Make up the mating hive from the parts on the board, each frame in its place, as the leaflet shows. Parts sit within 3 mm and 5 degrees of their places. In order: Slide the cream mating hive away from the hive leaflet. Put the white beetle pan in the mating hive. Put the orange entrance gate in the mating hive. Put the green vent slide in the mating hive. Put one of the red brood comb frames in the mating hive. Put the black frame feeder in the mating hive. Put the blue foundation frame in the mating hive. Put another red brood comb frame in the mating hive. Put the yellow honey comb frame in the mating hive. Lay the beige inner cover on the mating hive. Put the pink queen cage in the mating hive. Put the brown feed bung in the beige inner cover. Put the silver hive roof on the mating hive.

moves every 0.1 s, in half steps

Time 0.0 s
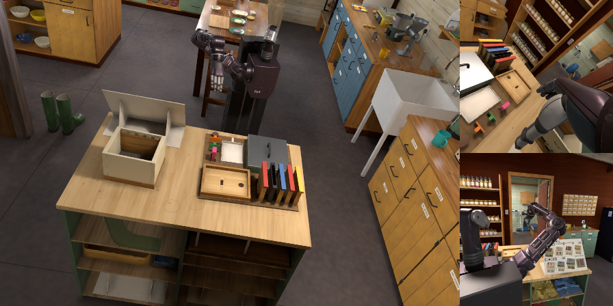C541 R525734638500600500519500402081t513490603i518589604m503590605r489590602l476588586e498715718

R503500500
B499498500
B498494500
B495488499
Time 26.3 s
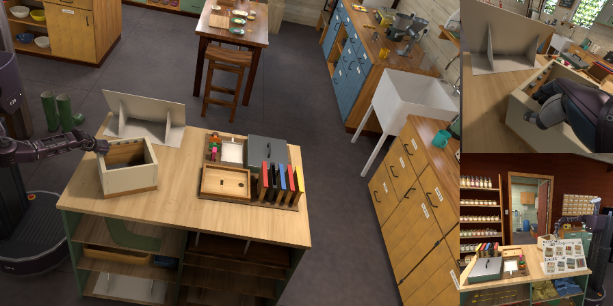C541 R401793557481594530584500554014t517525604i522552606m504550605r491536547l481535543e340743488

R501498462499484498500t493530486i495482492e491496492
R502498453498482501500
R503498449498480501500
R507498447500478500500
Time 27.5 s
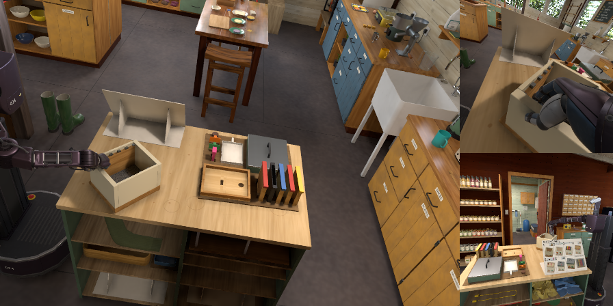C541 R404793532471594520557500582014t515525604i520552605m504550605r491536547l481535543e341745490

hold
hold
Rt493530486m501489495
hold
R501500502500500500500
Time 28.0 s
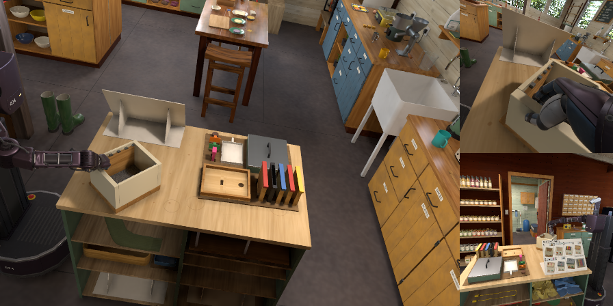C541 R405793531471594520557500582014t514524604i520552605m505550605r491536547l481535543e342745490

Rm499491496
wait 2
Rt497518494i498489496m500494498
Rt499503499i500498499m500499499
Rt500498500i500502500m500502500
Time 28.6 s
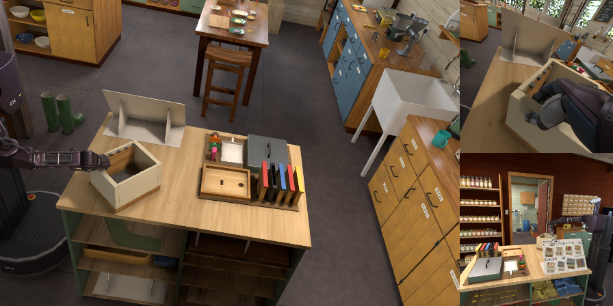C541 R405793531471594520558500582016t514524605i520553605m506551605r491536547l481535543e341745490

Rt499497500i500504500m500504500
Rt499494500i500507500m500509500r500499501l500500501
Rt499483499i500518500m500519500r500500503
Rt499486500i500515500m500516500r500499503l501498504
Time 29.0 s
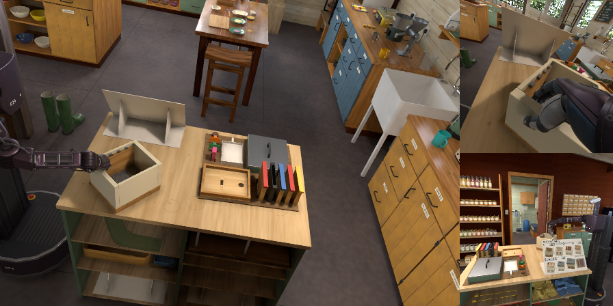C541 R405793531471594520557500582032t513516605i521561606m506561605r491535548l481535543e342745490

Rt499491500i499509500m499510500r501498504l501497504
R497498502r500499505l501498504
Rr500499504l500500503
R498492501t500501500r500500503
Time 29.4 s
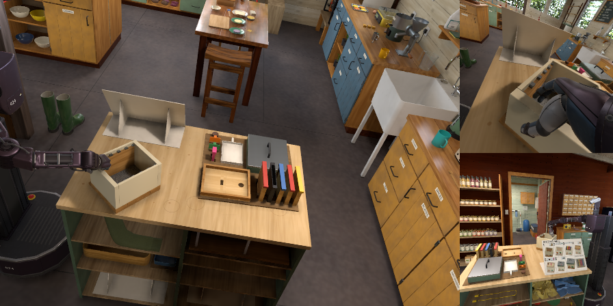C541 R405793531471594520557500582051t512507605i520570606m505570605r492534553l482532548e342745490

R498474501l500500501
R500456500499500498500r500500501l500500501
R498444501
R498442501
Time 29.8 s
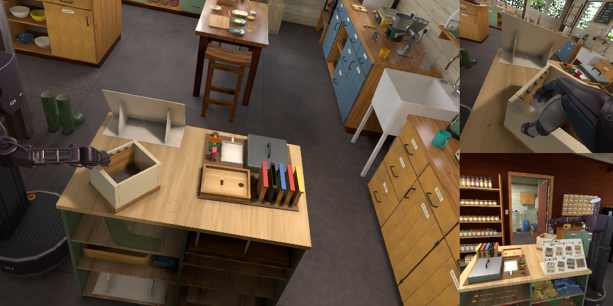C541 R405786531472594520557500582050t512508605i520570606m505570605r492534555l482533550e341742489

R497446502
R497462502
R500480503
R500492503
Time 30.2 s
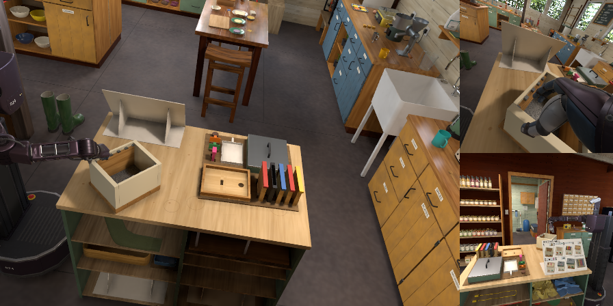C541 R405778531472594520557500582050t512508605i520570606m505570605r492534555l482533550e341739489

hold
hold
R497484502e500482497
R497470502e499468496
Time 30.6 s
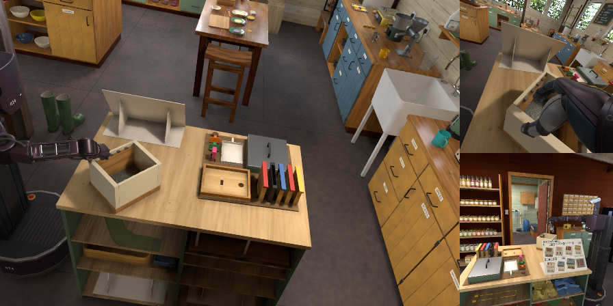C541 R405778531472594520557500582050t512508605i520570606m505570605r492534555l482533550e341738489

R498454501e500466497
R497450502e502470499
R498452504e502472499
R497464502e501476502
